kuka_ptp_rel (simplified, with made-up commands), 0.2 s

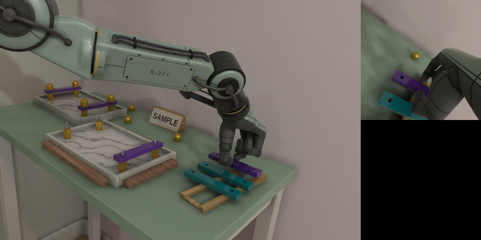R joints 31 40 43 23 -52 -40, 736 -307 895, 0 0 -100, 100 -1 0, 8, tips 22 36 129, 24 73 131, 8 52 80, -14 50 71. Torso joints 776. Camera 153 -648 1228, 70 63 -33, 69 -72 9

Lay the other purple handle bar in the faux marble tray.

PTP_REL {A1 -0.72, A2 -3.46, A3 9.96, A4 -1.28, A5 -6.24, A6 2.21}
GRIP(0.0)
SET_middle({middle_x 0.0, middle_y 1.2, middle_z -0.8})
SET_ring({ring_x 0.0, ring_y 0.8, ring_z -1.5})
